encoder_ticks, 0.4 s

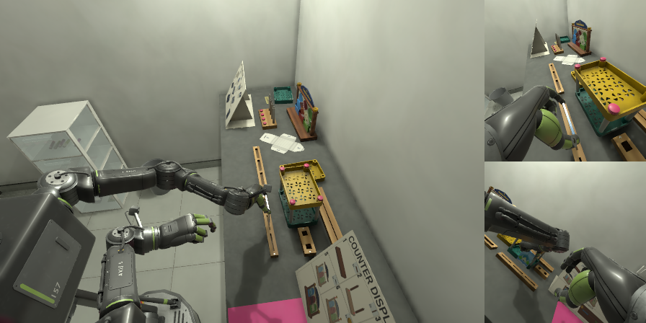R joints 101 9 -103 122 25 -90 106, 454 86 286, 52 14 -84, 81 22 54, 39, tips 15 20 124, 23 74 125, 7 74 125, -10 40 66, -21 39 59. L joints 68 23 -66 68 19 -98 134, 670 259 157, 49 0 -87, -1 -100 0, 46, tips 15 -5 124, 15 -89 125, 6 -44 65, -10 -41 58, -21 -40 53. Torso joints 453. Base. Camera 587 -298 925, 1 72 -69, 99 -9 -8
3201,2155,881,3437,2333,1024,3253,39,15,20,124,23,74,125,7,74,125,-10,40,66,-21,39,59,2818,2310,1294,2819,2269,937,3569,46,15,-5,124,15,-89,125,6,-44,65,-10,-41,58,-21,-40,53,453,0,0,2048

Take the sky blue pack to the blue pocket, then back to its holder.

3201,2155,880,3437,2332,1024,3253,39,15,20,124,23,74,125,7,74,125,-10,40,65,-21,39,59,2856,2410,1347,2928,2296,885,3506,31,15,-14,124,16,-81,125,6,-44,65,-10,-43,57,-21,-41,52,454,0,0,2048
